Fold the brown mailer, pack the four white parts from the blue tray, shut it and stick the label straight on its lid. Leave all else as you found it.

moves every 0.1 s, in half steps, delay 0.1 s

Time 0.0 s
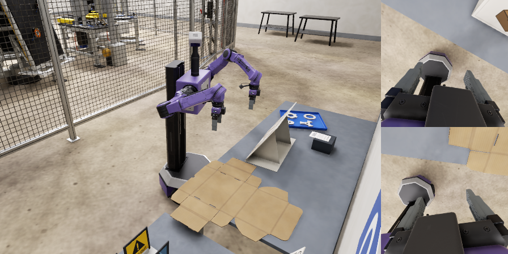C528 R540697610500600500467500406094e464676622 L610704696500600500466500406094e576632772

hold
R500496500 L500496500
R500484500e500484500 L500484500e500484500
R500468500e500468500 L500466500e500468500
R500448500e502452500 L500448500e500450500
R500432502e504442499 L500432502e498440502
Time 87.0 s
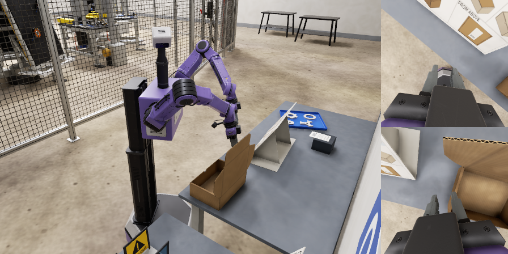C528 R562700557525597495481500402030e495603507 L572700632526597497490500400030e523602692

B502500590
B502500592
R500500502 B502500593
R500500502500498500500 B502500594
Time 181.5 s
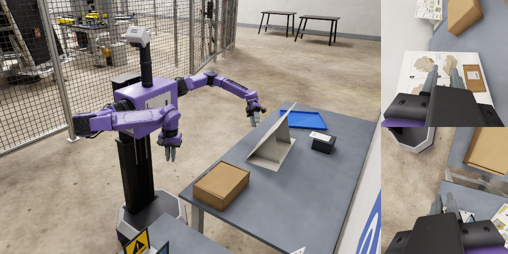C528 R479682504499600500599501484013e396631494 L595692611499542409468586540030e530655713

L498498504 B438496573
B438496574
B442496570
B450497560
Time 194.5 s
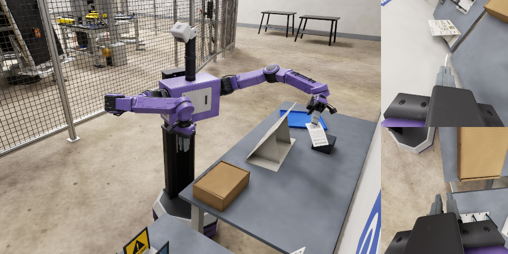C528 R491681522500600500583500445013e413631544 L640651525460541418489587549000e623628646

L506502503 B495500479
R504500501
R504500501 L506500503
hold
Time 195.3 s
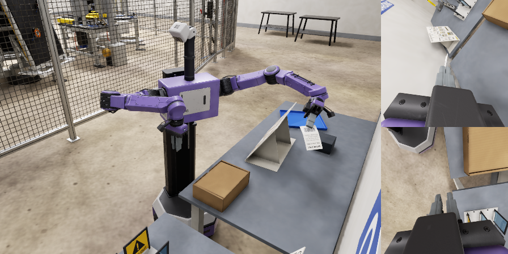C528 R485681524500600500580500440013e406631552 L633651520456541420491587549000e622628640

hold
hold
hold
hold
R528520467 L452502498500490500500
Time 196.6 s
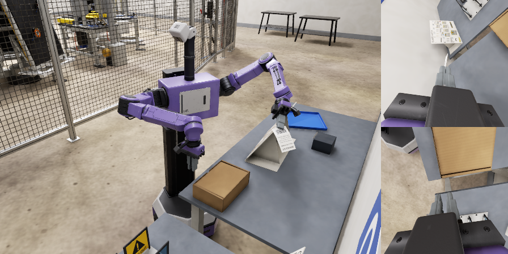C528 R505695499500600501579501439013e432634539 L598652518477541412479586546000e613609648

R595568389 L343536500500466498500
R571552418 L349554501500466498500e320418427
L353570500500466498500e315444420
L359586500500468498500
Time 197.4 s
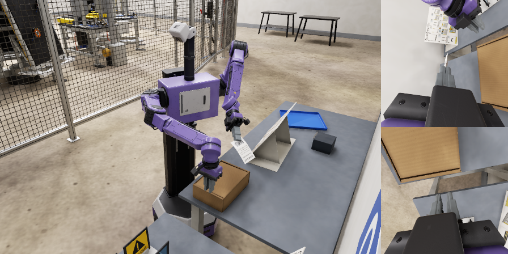C528 R521707481500600500579500439013e460645537 L552669518507541409466587536000e563590627

R502500500500500500500 L389620502500476500500e472586388
R500500500 L415590505e485572415
Le492548449
L477520503500496500500
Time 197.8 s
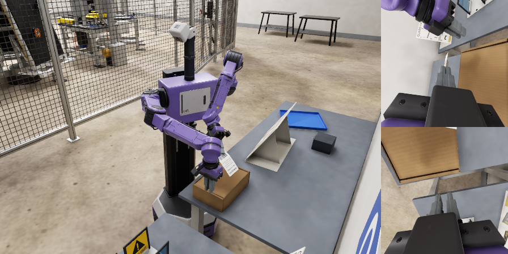C528 R521707480500600500579500438013e459645537 L536687517518541411462587532000e557601611

hold
hold
R502500500 L500500500
hold
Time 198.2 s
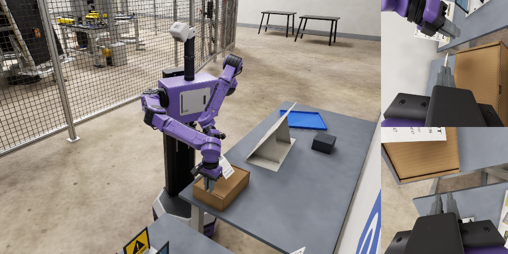C528 R521707480500600500579500438013e459645537 L533689518520541411461587531000e557603608

hold
Le534514488
Le567530478
Le597548470
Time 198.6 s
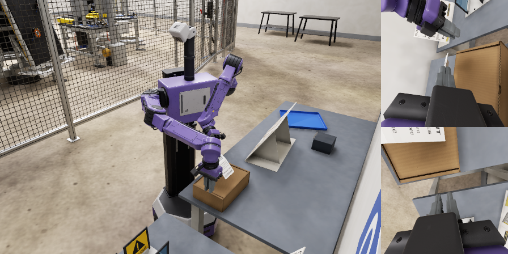C528 R521707480500600500579500438013e460645537 L533689518520541411461587531000e557603608

Le605562467
Le605574469
L502514500e580570472
L500540500500498500500
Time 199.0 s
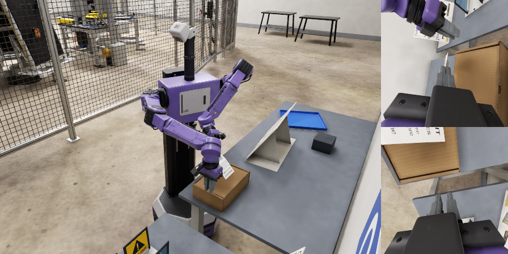C528 R521707480500600500579500438013e460645537 L532689518520541411461587531000e575614603

L500562498
L500572498
L498566500
L500554500
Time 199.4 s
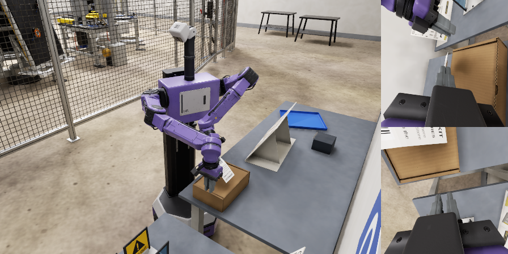C528 R521707480500600500579500438013e460645537 L533697517521541411461587531000e576620599

R512500516 L497546506498500498500
R535504545 L491540509495500495500
R557506574 L486540512491500489500e464530479
R575508596 L482540514488500484500e457536476
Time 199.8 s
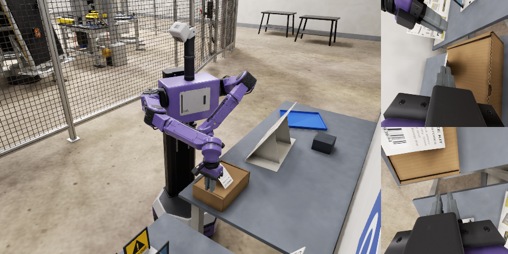C528 R523707482500600500579500438013e460644537 L532704518521540411462587530000e573624596

R581508605 L482542516484500480500e447538475
R585508610 L484546514484500480500e441542476
R578520603 L484544512482500480500e446548477
R568542587 L487544508482500480500e458558479
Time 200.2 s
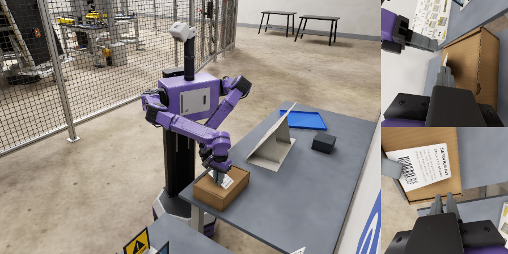C528 R536709498500600500579500438013e463641538 L530712520525531408471593523000e564631592

R550558565 L491536507486500482500e472554482
R531562540 L493524505
R516554520 L498512502495500493500
R505542509
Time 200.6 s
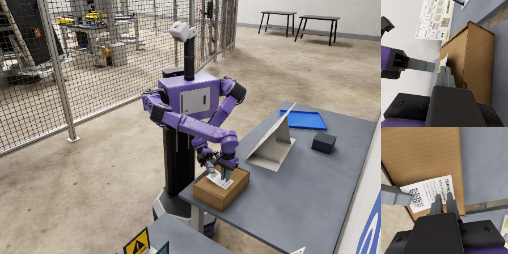C528 R543715508500600500579500438013e467643539 L528716521527523406478596517000e561637590

R501530504
R500522502
R500516500
hold
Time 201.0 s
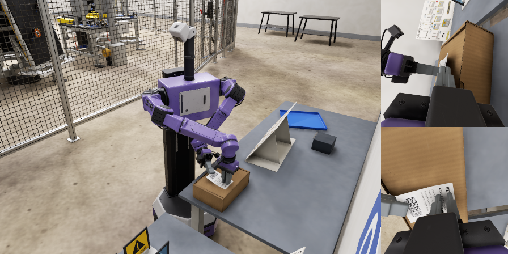C528 R544721509500600500579500438013e468645539 L528717521527521406480597516000e560638590

hold
hold
L500498500500500500514
L500494502e512500502
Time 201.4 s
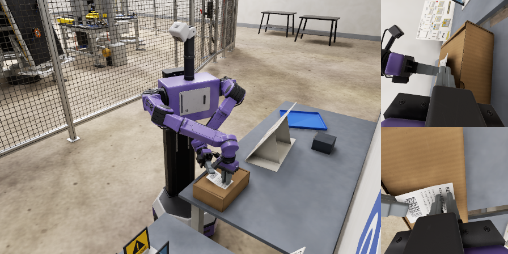C528 R544721509500600500579499438013e468645539 L528717521527521406480597516000e560638590

L498492504e518504500
L493490505e518506500
L469488522504500502500e502498500
R500510500 L448480542505500505504e486488502
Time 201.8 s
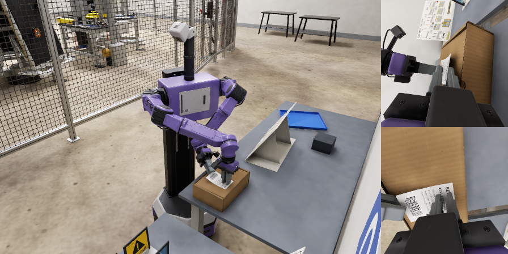C528 R544721509501600499579499438013e468646539 L528716522527521406480597516014e562638590

R500502500 L453460554505500507500
R498492504 L475440557503500504509
R482478514e472484494 L505428557503500506500
R466468528e451476490 L527426560505500507511
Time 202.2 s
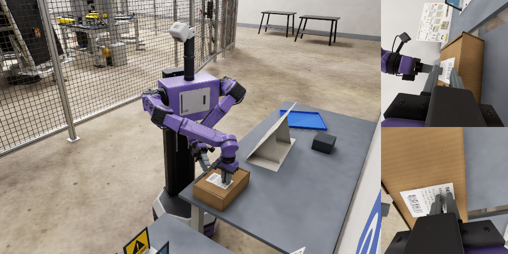C528 R544721509501600500579499438013e468645539 L521711528526524407477596518027e561635591

R451478538 L540430564509500511500
R446502544 L550436567510500513511
R458520533 L558442566512500516500e598446551
R475528519 L562446566512498518511e606454558
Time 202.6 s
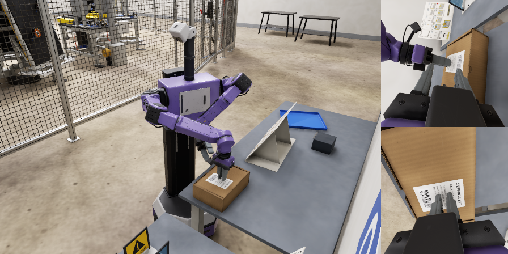C528 R538718514500600499579499438013e460642537 L526701538525529408473594522049e569624596

R489524509 L564448567512500518500
R498516504 L560450564512500516500e600458573
R498500502 L544462548509500511500e571466559
R498488504 L526478530e540478537
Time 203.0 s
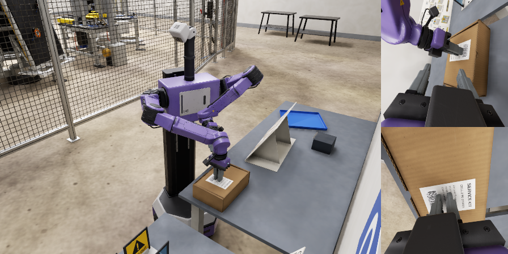C528 R535721516500600500579499438013e457642537 L535693547522537410465589528060e585617605

R491476509 Le516490518
R482466512
R475482519
R473504521
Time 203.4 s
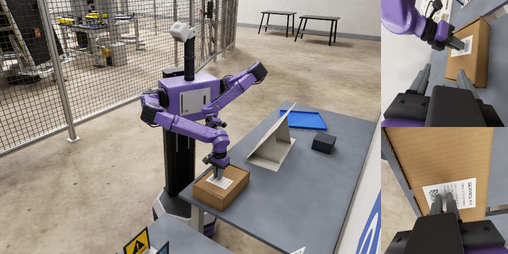C528 R533718517500600500579500438013e454640537 L538690551521540411462588530060e590614610

R480522518
R487528508
R493524505
R498518502
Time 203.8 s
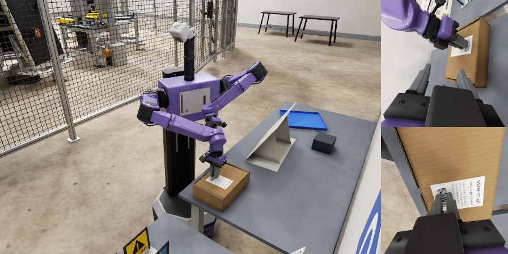C528 R531720519500600500579500438013e452640537 L538690551521539411462588530060e590614610

R500506502
R500500500
R500496500
R500490500
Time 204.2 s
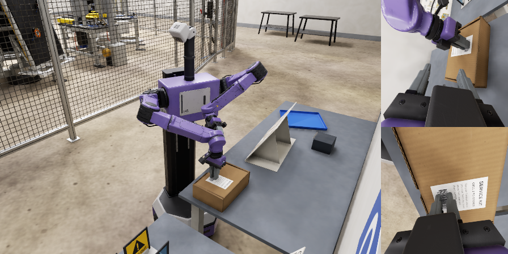C528 R530721519500600500579499438013e452641537 L538690551521539411462588530060e590614610

R500480500
R500472502
R500476502
hold
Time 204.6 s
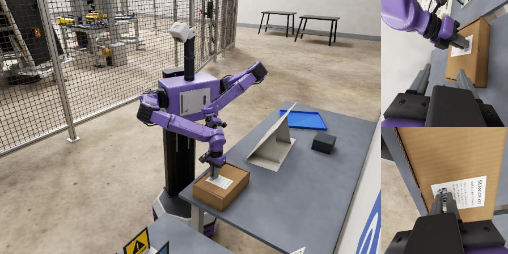C528 R530718519500600500579500438013e452639537 L538690551521539411462588530060e590614610

hold
hold
hold
R484462480500500500503e482492500
R469426458500500500517e469480502
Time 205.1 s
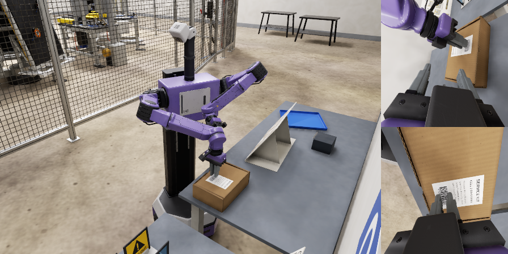C528 R530717520500600500579500438013e452638537 L538690551521540411462588530060e590614610

R449404429e453474504
R433406411500500500515e451476506
R424414398e453482506
R419424391502500500515e461486505
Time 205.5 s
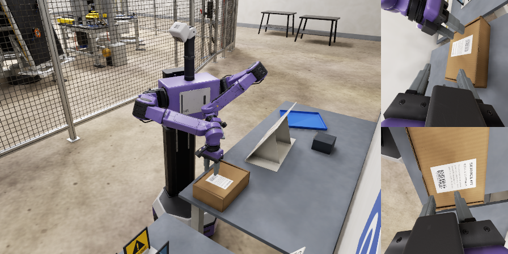C528 R523704510500600500579500438045e444635538 L538690551521539411462588530060e590614610

R417426389e469490504
R421432393e479494503
R440450420
R464470453
